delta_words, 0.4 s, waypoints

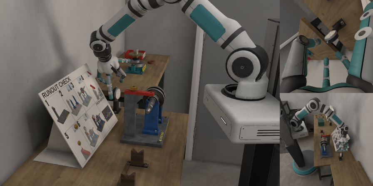R -107 482 1516, 22 82 53, -92 0 38, 58, tips 0 -37 147, 113 -37 129, 21 29 147, -22 30 147, -113 -37 129. Base. Camera 657, 1 34 94, 100 -3 0

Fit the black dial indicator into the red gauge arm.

R right 1 down 7 away 1 tipaway 0 close 1t500502500i500500500m499499500r501499500l500500500
